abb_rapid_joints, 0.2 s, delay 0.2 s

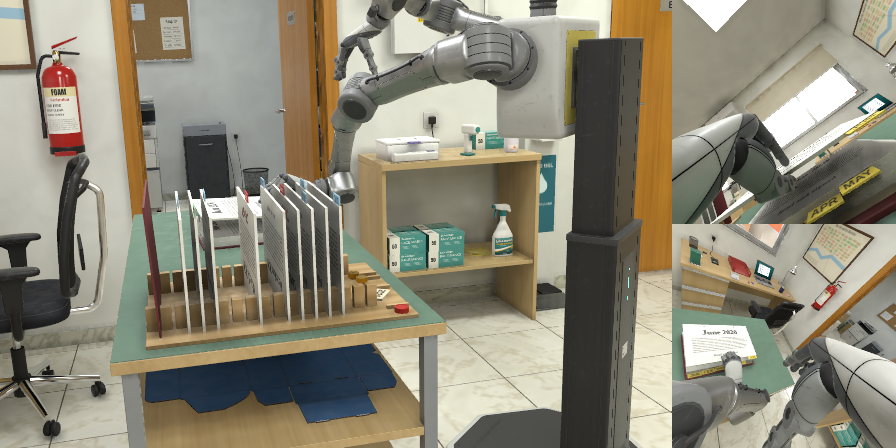R joints 102 32 -61 96 -111 99 -98, 557 75 1283, 0 0 -100, 100 0 0, 104, tips 9 -10 133, 25 112 135, 7 113 135, -11 113 131. L joints 80 10 -126 49 -146 97 -44, 769 240 929, 50 65 -57, -35 -45 -82, 7, tips 16 -34 134, 17 -66 135, 7 -48 71, -11 -45 65. Torso joints 830. Base. Camera -584 1764 1333, 57 -79 -23, -81 -58 -3
T_ROB_R: MoveAbsJ [101.6,31.7,-61.2,96.2,-110.8,99.3,-98.2], vmax, fine, tool0;
T_ROB_R: g_MoveTo 103.7;
T_ROB_R: Set_thumb [8.8,-10.0,133.1];
T_ROB_R: Set_index [24.9,112.2,134.9];
T_ROB_R: Set_middle [6.5,112.7,135.3];
T_ROB_R: Set_ring [-11.4,113.1,131.4];
T_ROB_L: MoveAbsJ [79.6,10.3,-125.8,49.1,-145.9,97.2,-43.8], vmax, fine, tool0;
T_ROB_L: g_MoveTo 7.1;
T_ROB_L: Set_thumb [15.8,-33.8,134.4];
T_ROB_L: Set_index [17.0,-66.3,135.1];
T_ROB_L: Set_middle [7.2,-48.0,70.7];
T_ROB_L: Set_ring [-10.6,-45.3,64.7];
Set_torso [829.8];
Set_base [0.0,0.0,0.0];

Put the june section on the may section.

T_ROB_R: MoveAbsJ [101.6,31.6,-61.2,96.3,-110.8,99.3,-98.1], vmax, fine, tool0;
T_ROB_L: MoveAbsJ [80.6,10.9,-123.1,54.5,-142.2,97.2,-42.4], vmax, fine, tool0;
T_ROB_L: g_MoveTo 6.0;
T_ROB_L: Set_thumb [15.8,-34.6,134.2];
T_ROB_L: Set_index [17.1,-64.0,135.1];
T_ROB_L: Set_middle [6.3,-47.3,80.6];
T_ROB_L: Set_ring [-10.6,-43.3,71.5];
